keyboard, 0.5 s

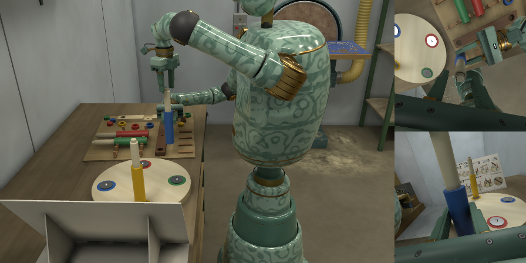R -126 608 1311, 1 0 -100, -100 0 -1, 35. L -125 464 1307, 0 100 -1, 59 1 80, 44. Base. Camera 769, -1 45 89, 100 2 0

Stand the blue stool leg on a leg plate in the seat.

R> x35 L> d1 f42 w1
